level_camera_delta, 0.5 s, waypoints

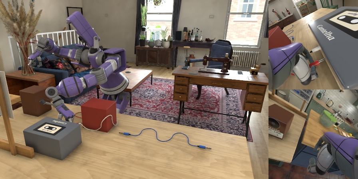R -782 403 1626, 0 100 0, -59 0 -81, 13, tips 17 27 106, 17 67 108, 7 43 74, -10 40 66. L -389 617 1049, -6 98 -17, -94 0 33, 1, tips 19 -35 106, 19 -57 107, 6 -45 63, -10 -43 56. Base. Camera 646, 0 34 94, 100 0 0

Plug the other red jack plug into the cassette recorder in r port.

R500500500500500500501t500500500i500500500m500500500r500500500 L495500486500500500499t503481489i504519486m500500500r500500500 B500500500
